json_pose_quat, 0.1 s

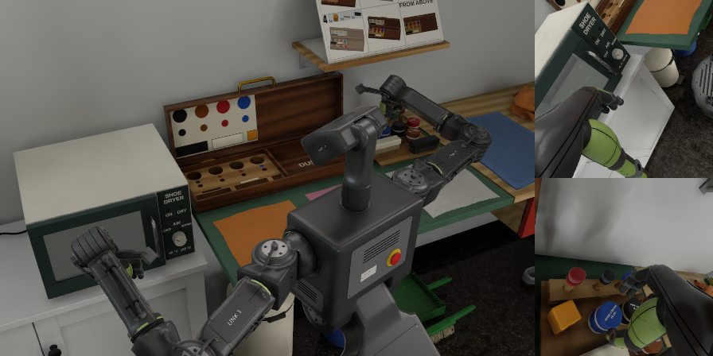R 437 -605 89, 7 -10 -99, 60 -79 12, 57, tips 15 11 124, 23 83 125, 6 83 126, -10 40 66, -21 39 60. L 235 472 123, -6 6 -100, -70 71 9, 96, tips 15 12 123, 21 -106 124, 4 -106 125, -13 -107 122, -28 -104 102. Base. Camera -673 814 1056, 64 -52 -57, -63 -78 0
{"right": {"position": [0.437, -0.605, 0.089], "rotation": [0.057, 0.947, 0.315, 0.018], "gripper": 0.057, "thumb": [0.015, 0.011, 0.124], "index": [0.023, 0.083, 0.125], "middle": [0.006, 0.083, 0.126], "ring": [-0.010, 0.040, 0.066], "little": [-0.021, 0.039, 0.060]}, "left": {"position": [0.235, 0.472, 0.123], "rotation": [0.018, 0.377, -0.925, -0.040], "gripper": 0.096, "thumb": [0.015, 0.012, 0.123], "index": [0.021, -0.106, 0.124], "middle": [0.004, -0.106, 0.125], "ring": [-0.013, -0.107, 0.122], "little": [-0.028, -0.104, 0.102]}, "base": [0.000, 0.000, 0.000]}

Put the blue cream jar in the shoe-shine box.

{"right": {"position": [0.439, -0.605, 0.087], "rotation": [0.058, 0.953, 0.298, 0.018], "middle": [0.006, 0.082, 0.125]}, "left": {"rotation": [0.019, 0.377, -0.925, -0.039]}}
